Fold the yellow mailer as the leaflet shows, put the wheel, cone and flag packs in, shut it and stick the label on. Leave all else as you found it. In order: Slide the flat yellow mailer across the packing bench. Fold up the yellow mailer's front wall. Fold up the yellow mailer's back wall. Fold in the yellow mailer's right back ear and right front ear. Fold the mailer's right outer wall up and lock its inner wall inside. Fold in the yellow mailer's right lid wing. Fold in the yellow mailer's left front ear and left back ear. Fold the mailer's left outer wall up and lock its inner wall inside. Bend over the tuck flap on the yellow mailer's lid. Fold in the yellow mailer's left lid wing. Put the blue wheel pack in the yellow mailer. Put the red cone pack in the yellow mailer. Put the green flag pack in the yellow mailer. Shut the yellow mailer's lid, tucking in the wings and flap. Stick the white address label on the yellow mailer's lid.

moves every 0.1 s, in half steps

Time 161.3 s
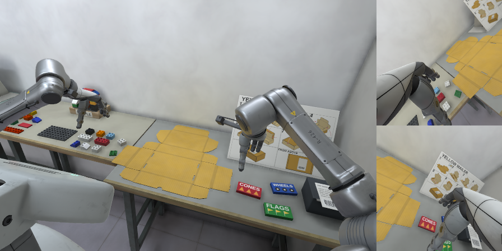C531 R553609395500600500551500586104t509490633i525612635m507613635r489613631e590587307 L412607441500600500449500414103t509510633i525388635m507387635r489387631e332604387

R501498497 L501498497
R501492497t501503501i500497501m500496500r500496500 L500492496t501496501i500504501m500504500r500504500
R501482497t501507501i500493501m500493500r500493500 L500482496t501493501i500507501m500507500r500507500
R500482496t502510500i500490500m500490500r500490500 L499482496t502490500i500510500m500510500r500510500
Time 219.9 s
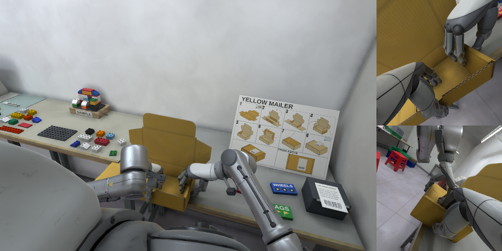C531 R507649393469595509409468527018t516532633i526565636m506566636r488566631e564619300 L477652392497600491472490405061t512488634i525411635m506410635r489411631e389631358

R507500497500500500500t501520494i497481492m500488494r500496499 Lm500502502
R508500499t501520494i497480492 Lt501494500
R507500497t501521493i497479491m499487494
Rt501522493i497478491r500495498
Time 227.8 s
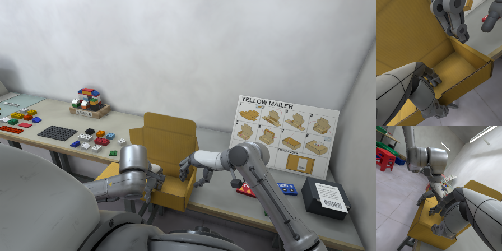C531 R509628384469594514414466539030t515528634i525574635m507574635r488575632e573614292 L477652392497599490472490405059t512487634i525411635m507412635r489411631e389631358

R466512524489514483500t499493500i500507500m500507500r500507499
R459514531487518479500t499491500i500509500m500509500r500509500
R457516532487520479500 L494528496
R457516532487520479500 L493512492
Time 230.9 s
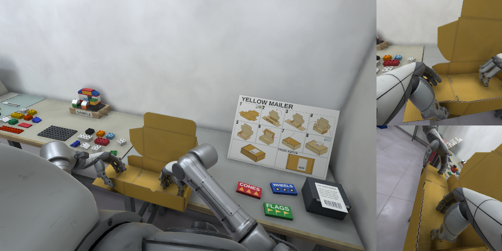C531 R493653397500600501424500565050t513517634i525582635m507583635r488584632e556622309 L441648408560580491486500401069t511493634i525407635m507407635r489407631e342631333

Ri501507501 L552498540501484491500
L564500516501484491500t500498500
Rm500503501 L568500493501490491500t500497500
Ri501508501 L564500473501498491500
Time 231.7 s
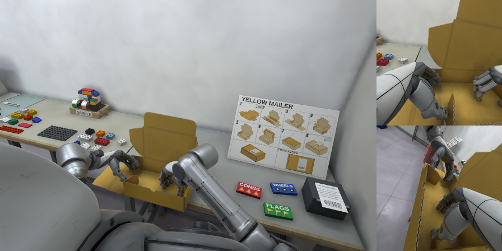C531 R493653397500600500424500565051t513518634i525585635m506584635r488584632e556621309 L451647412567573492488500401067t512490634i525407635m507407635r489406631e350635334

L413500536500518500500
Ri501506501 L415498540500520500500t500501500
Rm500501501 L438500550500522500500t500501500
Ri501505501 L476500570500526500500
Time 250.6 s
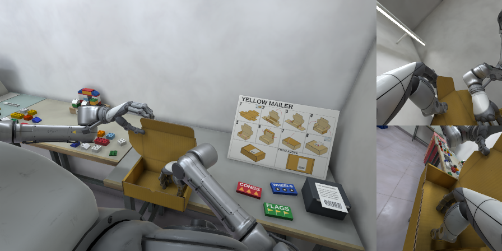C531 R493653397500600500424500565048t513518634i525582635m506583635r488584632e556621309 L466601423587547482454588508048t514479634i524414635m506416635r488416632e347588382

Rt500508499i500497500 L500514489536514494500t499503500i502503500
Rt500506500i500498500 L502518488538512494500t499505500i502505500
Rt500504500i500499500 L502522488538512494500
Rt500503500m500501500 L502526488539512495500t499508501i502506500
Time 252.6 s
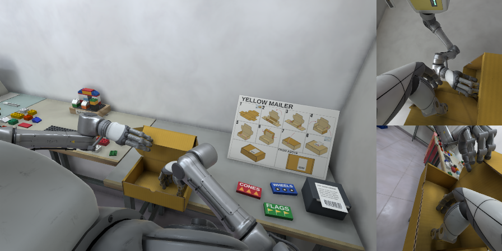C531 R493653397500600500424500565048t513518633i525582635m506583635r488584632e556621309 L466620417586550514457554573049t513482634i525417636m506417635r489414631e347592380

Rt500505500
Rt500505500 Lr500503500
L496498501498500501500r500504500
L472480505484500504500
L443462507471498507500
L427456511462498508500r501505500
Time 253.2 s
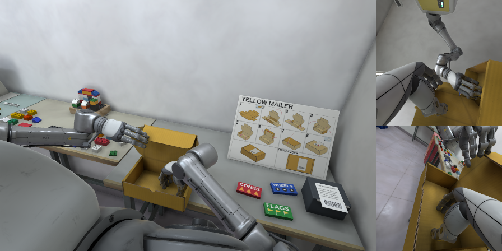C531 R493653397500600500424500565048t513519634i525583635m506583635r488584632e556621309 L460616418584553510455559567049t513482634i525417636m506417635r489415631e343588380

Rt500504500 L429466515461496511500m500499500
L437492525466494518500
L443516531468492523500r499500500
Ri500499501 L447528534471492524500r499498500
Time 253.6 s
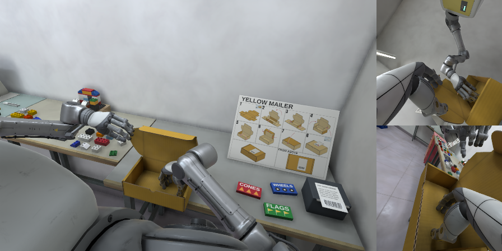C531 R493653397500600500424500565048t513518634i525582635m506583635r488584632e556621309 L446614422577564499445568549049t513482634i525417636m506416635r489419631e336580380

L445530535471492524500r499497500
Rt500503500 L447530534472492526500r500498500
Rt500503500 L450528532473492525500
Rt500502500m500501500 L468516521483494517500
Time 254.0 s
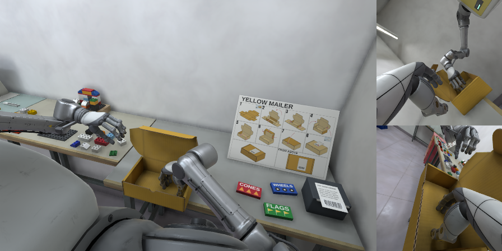C531 R493653397500600500424500565048t513518634i525582635m506582635r488584632e556621309 L434621429565575489431565531050t513482634i525417636m506416635r489416631e336575381

Ri500501500 L488506507
hold
Rt500502500
Rt500503500i500500501 L504498499500500500500
Rt500505500i500499500m500499500
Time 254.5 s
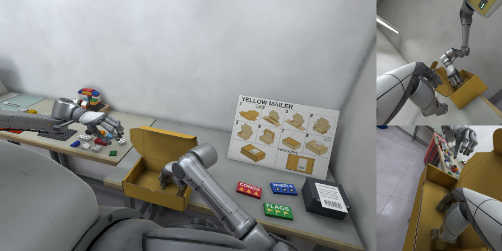C531 R493653397500600500424500565049t513518633i525582635m506583635r488584632e556621309 L432622430563577487428564529050t513482634i525417636m506416635r489416631e336574382

Rt500506500i500498500 L507504506497496503500
Rt500506500 L513514521492490512500
Rt500505500 L518522534488484518500
Rt500504500i500499501 L519524538487482520500
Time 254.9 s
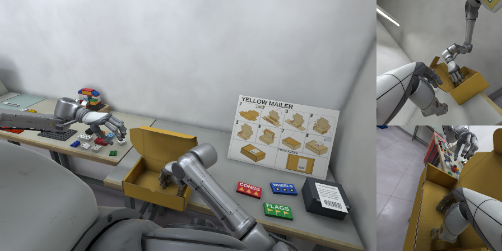C531 R493653397500600500424500565048t513518634i525582635m506583634r488584632e556621309 L434625434559580487423560521050t513482634i525417636m506416635r489416631e339574383

Rt500504500 L518524536487480520500
Rt500503500m500500501 L518522536487480520500
L535516523488484518500
Rt500502500i500501500 L563502501493488509500
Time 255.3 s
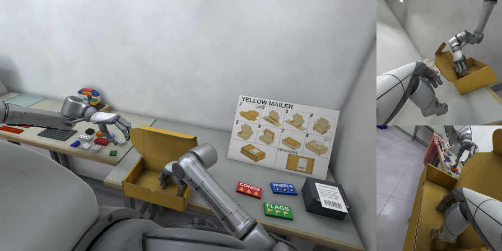C531 R493653397500600500424500565048t513518634i525582635m506583635r488584632e556621309 L438630441549586485414550505050t513482634i525417636m506416635r489416631e345572387

Rm500501500 L561496474497492503500
L528494450
Rt500501500 L497498437500498500500
Rt500502501i500500501 L488498432
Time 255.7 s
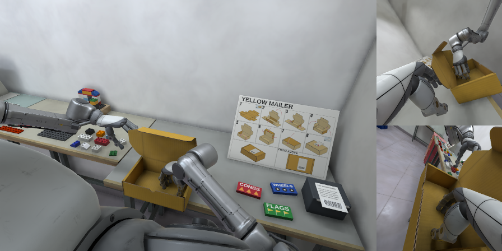C531 R493653397500600500424500565048t513518633i525582635m506583635r488584632e556621309 L445629433548587486412548501050t513482634i525417636m506416635r489416631e342571386

Rt500503500i500499500 L496500429
Rt500504500 L506498429i501499500
Rt500504500 L522500431i501497500
L536498439500500500500i502497500
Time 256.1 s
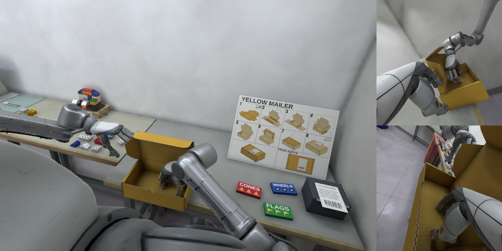C531 R492653397500600500424500565048t513518634i526582634m506583634r488584632e556621309 L445629419548587486412548500049t513482634i524419635m506416635r489416631e334571381

Rt500503500i499500501 L548500447500498500500i502496500
L559500458500494500500
L554500472500494500500i499500500m501496501
L532498488i499501500
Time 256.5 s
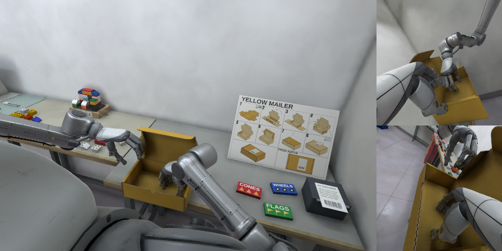C531 R492653397500600500424500565048t513518634i525581635m506583635r488584632e556621309 L455629410549587488413548496050t513482634i525415635m506416635r489418631e336573382

Rt500502500i499501500 L508502488504502505500r500497500
L493506472511510513500r500496500
L486508458516514519500
L484508453517514521500r500497501
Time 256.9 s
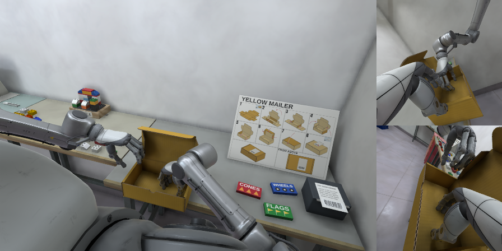C531 R492653397500600500424500565048t513518633i525582635m506583635r488584632e556621309 L454630407543590491410544502050t513482634i525416635m507416636r489416631e336567383

Rt500503501i499500501 L487506462514512518500
Rt500504500
Rt500504500m500499500 L499500496r500502500
Rt500503500 L500502500
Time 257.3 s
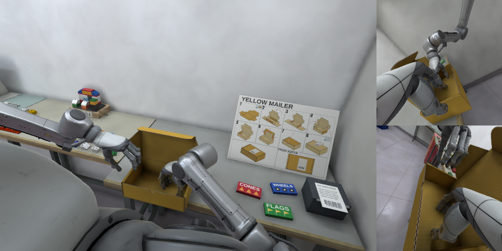C531 R493653397500600500424500565048t513519634i525582635m506583635r488584632e556621309 L452631401534594496407534511050t513482634i525416635m507416636r489414632e336561384

Rt500502500
Ri499501500m500501500
R503518497 Lt500499500i500501500m500501500r500502500
R494486491499498498500t500499500i499503500m500503500r500502500 L505514496502504510500t501495500i500505500m500505500r500505500
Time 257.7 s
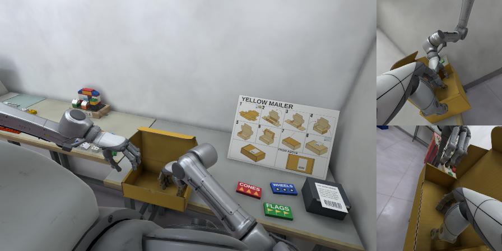C531 R493653397500600500424500565048t513518634i525582635m506583635r488584632e556621309 L451631401534594496407534511050t513482634i525416635m507416636r489416632e336561384

R484444487500496500500t499494501i500508501m500507501r500507500 L508530493505510524500r500506500
R481402479t498489501i500511501m500510501r500510500 L509538490506512532500t501495500i500505500m500505500r500506499
R488390468500498500500t498490500i500509500m500509500r500509500 L506540489506514532500t501495500i500505500m500505500r500506499
R520416451m500505500 L506540487506514532500i500505500m500505500r500506500
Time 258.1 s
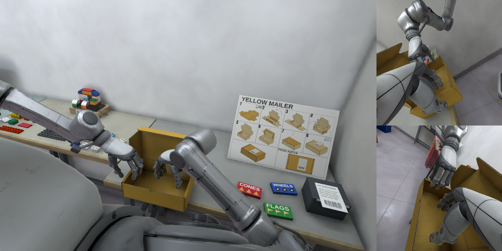C531 R490635392501600500422500563069t512508634i525593636m506594635r488594632e559617313 L452641399513599497403514521036t514475634i525424635m507423636r489425631e348551392

R560454440e551482454 L505540490506514532500t501495500i500505500m500505500
R592480438500502500500 L503528492505510524500t501495500i500505500m500505500r500504500
R604490446498506501500 L503512497t501495500i500505500m500505500r500505500
R608492458498508501500 L501500497t501495500i500505500m500506500r500505500
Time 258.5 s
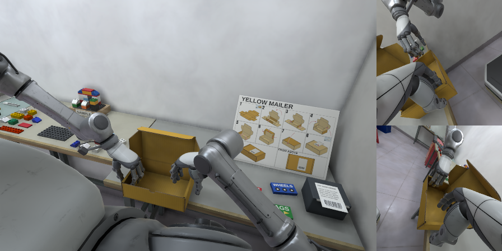C531 R508631381500600500424500565071t511507634i525594635m506595635r488595632e571613300 L452646399500600500403500526024t515470634i525430636m507430636r489430631e361544397

R608496464498508501500 Lt501495500i500505500m500506500r500505500
R607498477500514500500 Lt501495500i500505500m500506500r500505500
R606498495499524498500e528480446 Lt501495500i500505500m500506500r500505500
R604500513499532498500e515488466 Lt501495500i500506500m500506500r500505500
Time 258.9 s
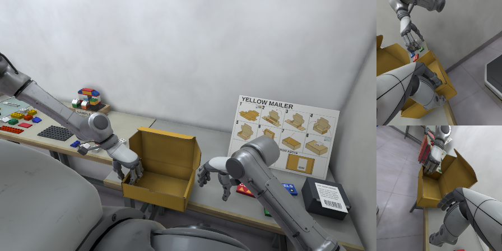C531 R530631378500600500433500574071t511507634i525594635m506595635r488595632e580607285 L452645399500600500403500526011t516464634i525436636m507437636r489437632e361544397

R603502526499536498500e511492479 Lt501495500i500506500m500506500r500505500
R602502531500538500500e508492486 Lt500499500i500506500m500503500r500505500
R602500531499540498500e505494491 Lt500498499i500502499m500502499r500506500
R602500531499540498500 Lt501491497i499503498m500502498r500502499
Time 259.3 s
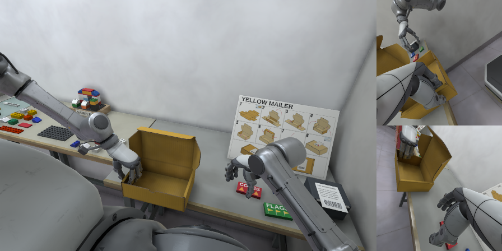C531 R552631384500600499456500590071t511507634i525594635m506595635r488595632e582605280 L452645399500600500403500526007t516464635i525441636m507440636r489442632e361544397

R600500531501540497500 Lt502485495i499505497m500503498r500502499
R600500531501540497500 L508500510t502482494i499507497m500504498r500503499
R600500531501540497500 L523498525t502484495r500502499
R598508530501540497500 L533498534t501485495r500503499
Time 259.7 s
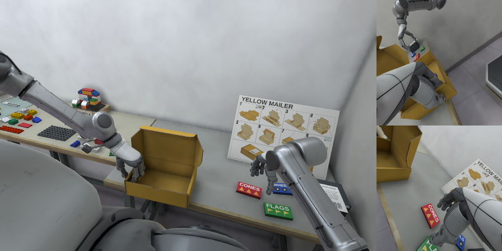C531 R573632390500600499482501598071t511507634i525594635m506595635r488595632e583603281 L455646402500600500404500526005t517462634i525440635m507440635r489441632e363545397

R593520530501538497500 L535498535500502500500t501485495
R586544526501534497500 L534498536t501485495
R573564523501530497500 L534498536t501485495
R546554514501520497500 L534498536502500499500t501485495
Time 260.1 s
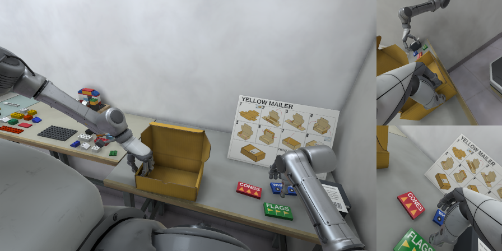C531 R590642395499600499505501600071t511507634i525594635m506595635r488595632e581606284 L463646410500600499404500527005t517462634i525440635m507440635r489441632e370547399

L531498535502502499500t501485496
R500502500 L520498522t501485495
Lt501485496
Lt501485495
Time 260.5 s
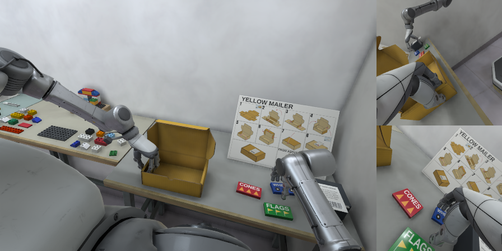C531 R591643396500600500507500600071t511507634i525594635m506595635r488595632e580607284 L467646414500600500404500528005t517462634i525440635m507440635r489441632e375549400

Lt501485495
Lt501485495r500504498
Lt501486495
Lt501486495
R495496498 L495498498t501485495r500503499
Lt501485495
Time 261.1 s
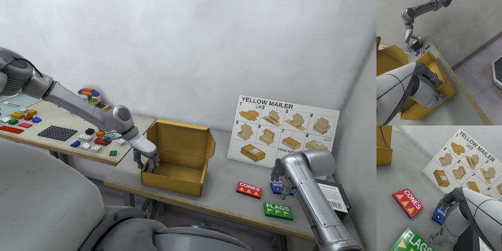C531 R591643396500600500507500600071t511507634i525594635m506595635r488595632e580607284 L466645414500600500404500528005t517461634i525440635m507440635r489441632e375549400

Lt501485495
R497496499 Lt501485495
Lt501485495
Lt501485495 B502499500
Lt501485495 B511494500
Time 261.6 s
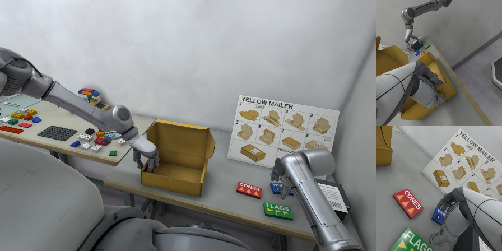C531 R591642396501600500507500600071t511507634i525594635m506595635r488595632e580607285 L466645414500600500404500528005t517461634i525440635m507440635r489441632e375549400

Lt501485495r500504498 B522487500
Lt501485495 B530482500
Lt501485495 B529482500
Lt501485495r500503499 B520488500
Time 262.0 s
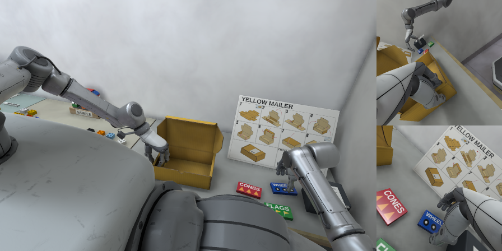C531 R600644405500600499507500600071t511507634i525594635m506595635r488595632e588607293 L476646423500600499404500528005t517461634i525440635m507441635r488442631e383549409

Lt501485495m499503499
Lt501485495
Lt501485495
Lt501485495
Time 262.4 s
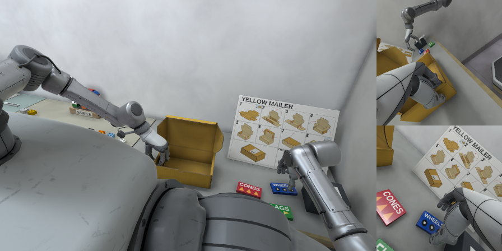C531 R600642405501600500507500600071t511507634i525594635m506595635r488595632e590607294 L476645423500600500404500528005t517461634i525440635m506440635r488442631e384549410

Lt501485495
Lt501485495
Lt501485495
Lt501485495
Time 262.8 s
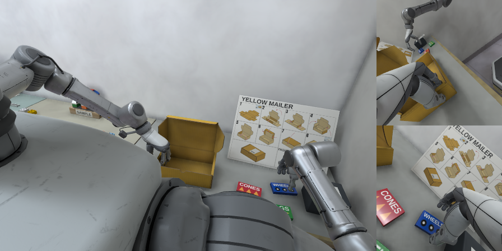C531 R602643406500600500507500600071t511507634i525594635m506595635r488595632e590607294 L477646424500600500404500528005t517461634i525440635m506441635r488442631e385549410

Lt501485495
Lt501485495r501503498
R497500499t500502500i500498500m500499500r500499500 Lt501485495
R497522499t501505500i500495500m500495500r500496500 Lt501485495
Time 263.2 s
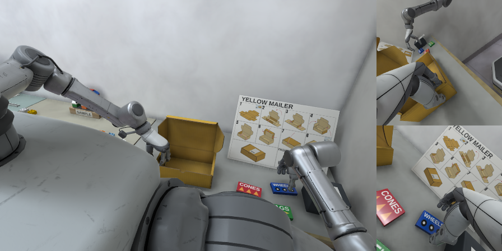C531 R601643406500600500507500600071t512507634i525594635m506595635r488595632e590607294 L477646424500600500404500528005t517461634i525440635m506441635r489442631e385549410

R497546499500498500500t501505500i500495500r500495500 Lt500485495r500502499
R497552499t501505500i500495500m500495500r500495500 Lt500485495
R497542499t501504500i500495500m500495500r500495500 Lt500485495
R497524499t501504500i500495500m500495500r500495500 Lt500485495
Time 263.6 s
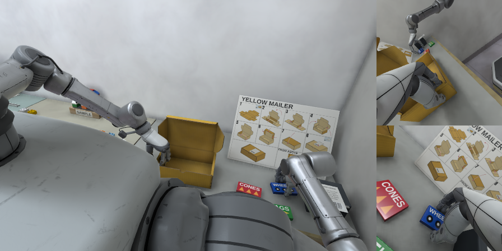C531 R601652406500600500506500600058t512513634i525587635m506588635r488589632e588611294 L477646424500600500404500528005t517461634i525440635m506441635r489442631e385549410

Rt501504500i500495500m500495500r500495500 Lt500485495
R497498499t501504500i500495500m500495500r500495500 Lt500485495
Rt501504500i500495500m500495500r500495500 Lt500485495
Rt501504500i500495500m500495500r500495500 Lt500485495
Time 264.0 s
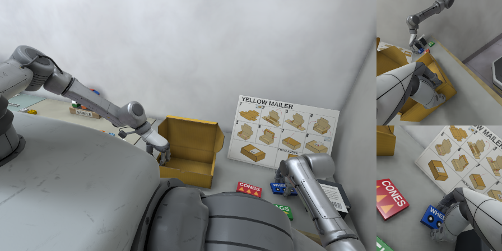C531 R601654406500600500506500600048t513517634i525581635m506582636r488582632e587611294 L477645424500600500404500528005t517461634i525440635m506441635r489442631e385549410

Rt500499500i500501500m500495500r500494500 Lt500485495
Rt500502500i500499500m500499500 Lt500485495
Rt501509499i500496499m500499499r500499499 Lt500485495
Rt501516498i500493499m500499499r500498499 Lt500485495
Rt501517498i499493499m500497499 Lt500485495
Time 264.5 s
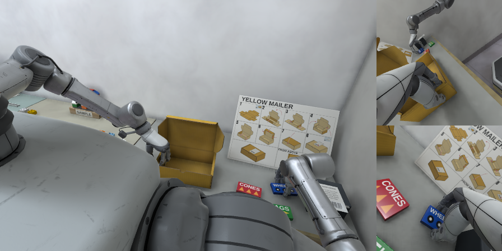C531 R601654406500600500506500600046t513518634i525580635m506581635r488580631e587611294 L477646424500600500404500528005t517461634i525440635m506441635r489442631e385549410

Rt501516498i499492499m500495499r500498500 Lt500485495
Rt501515498 Lt500485495
R497492499t501515498 Lt500485495
R491460499t501515497 Lt500485495
R482420498500502500500t501515497 Lt500485495
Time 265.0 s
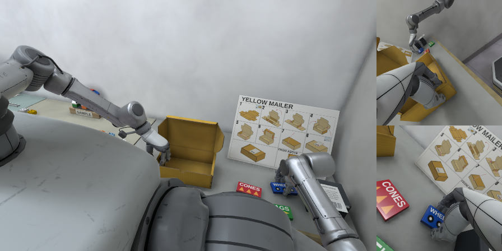C531 R601651406500600500506500600045t513519634i525580635m506580635r488580632e588610294 L477646424500600500404500528005t517461634i525440635m506441635r489442631e385549410

R468396500t501515497 Lt500485495
R457398500500502500500t501515498 Lt500485495
R463434499t501515498 Lt500485495
Rt501515498 Lt500485495
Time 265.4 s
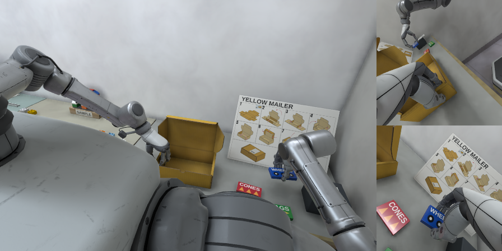C531 R594633406501600500507500600045t513519634i525580635m506580635r488580632e591606296 L477645424500600500404500528005t517461634i525440635m506441635r489442631e385549410

Rt501515498 Lt500485495
R499498498t500515497 Lt500485495
Rt500515497 Lt500485495
Rt500515497 Lt500485495
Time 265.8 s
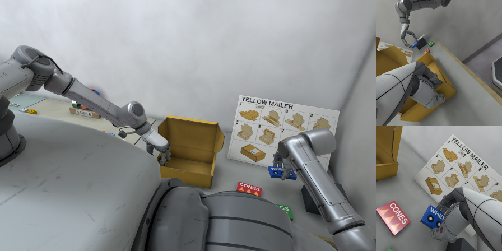C531 R594633406500600500507500600045t513519634i525580635m506580635r488580632e591605296 L477646424500600500404500528005t517461634i525440635m506441635r489442631e385549410

Rt500515498 Lt500485495
R497496497t500515498 Lt500485495
Rt500515498 Lt500485495
Rt500515497 Lt500485495
Rt500515497 Lt500485495
Rt500515497 Lt500485495
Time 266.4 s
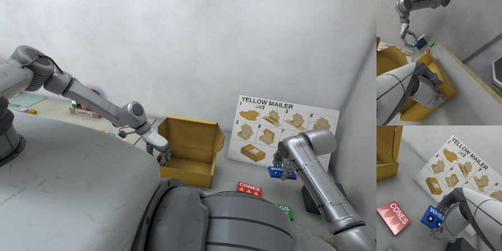C531 R594633406500600500507500600045t513519634i525580635m506580635r488580632e591605296 L477646424500600500404500528005t517461634i525440635m506441635r489442631e385549410

R477496501500502500500t500515498 Lt500485495
R434496500500504500500t500515498 Lt500485495
R397498500500506500500t500515498 Lt500485495
R382498501500508500500t500515497m500496499 Lt500485495
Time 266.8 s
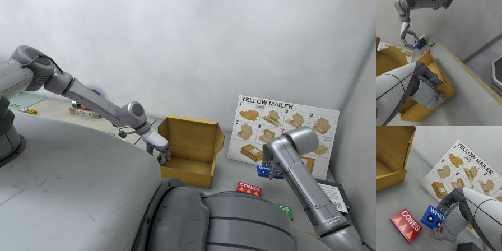C531 R579633406500600500511500599045t513519634i525580635m506580635r488580632e588609297 L477646424500600500404500528005t517461634i525440635m506441635r489442631e385549410

R382496501500508500500t500515497 Lt500485495
R383496503500506500500t500515497 Lt500485495
R383498503500506500500t500515498 Lt500485495
R383498503500506500500t500515498 Lt500485495m500503499
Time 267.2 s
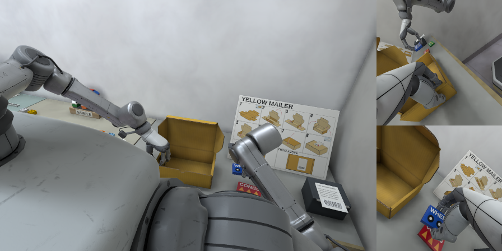C531 R555632407500600500516500599045t513519634i525580635m506580635r488580632e580616305 L477646424500600500404500528005t517461634i525440635m506441635r489442631e385549410

R384498500500506500500t500515498 Lt500485495i498507498
R384498500500506500500t500515497 Lt499485495
R385498509500506500500t500515497 Lt499485495
R389498524t499515497 Lt499485495
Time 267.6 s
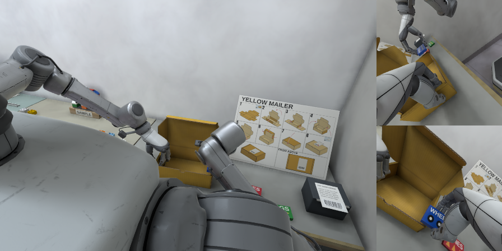C531 R535632408501600500520500598045t513519634i525580635m506580635r488580632e568623315 L477646424500600500404500528005t517461634i524440636m506440636r489442631e385549410

R395498539t499515498 Lt499485495
R397498549t499515498 Lt499485495
R403508553t499515498 Lt499485495
R410522555501500502500t499515497 Lt499485495
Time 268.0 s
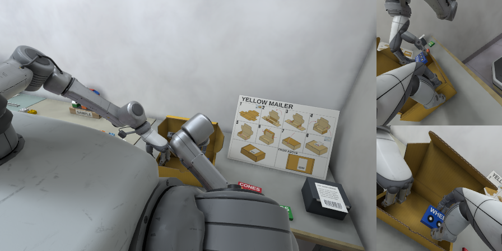C531 R511634420501600500521500598045t513519634i525580635m506580635r488580632e553624330 L476646424500600500404500528005t517461634i524440636m506440636r489442631e385549410

R428548548t499515497 Lt499485495
R460580531t499515497r501497499e470514501 Lt499485495
R488592513t499515497e490518480 Lt499485495
R503574501t499515498 Lt499485495
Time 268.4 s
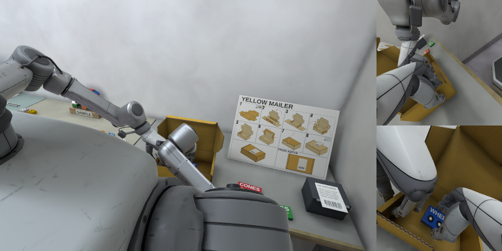C531 R503649426500600499521501598045t513519634i525580635m506580635r489580631e546626333 L476646424500600500404500528005t517461634i524440636m506440636r489442631e385549410

R505542496t499515498r500498500 Lt499485495
R505518496t499515498 Lt499485495
Rt499515497 Lt499485495
Rt499515497 Lt499485495
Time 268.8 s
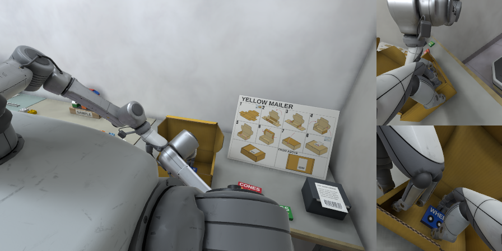C531 R504653426500600500521500598045t513519634i525580635m506580635r489580632e546628330 L476646424500600500404500528005t517461634i524440636m506440636r489442631e385549410

R501498497t499515497 Lt499485495
Rt499515498 Lt499485495
Rt499515498 Lt498485495
R504498499t499515498 Lt498485495
Rt499515497 Lt498485495
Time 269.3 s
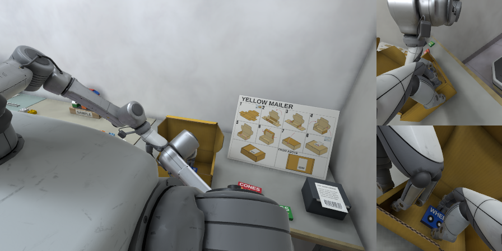C531 R504653426500600500521500598045t513519634i525580635m506580635r489580632e546628330 L476646424500600500404500528005t517461634i524440636m506440636r489442631e385549410

Rt499515497 Lt498485495
Rt499515497 Lt498485495
Rt499515497 Lt498485495
Rt499512499i500493499m500497500 Lt498485495
R501498497t500504500i500497500m500499500r500499500 Lt498485495
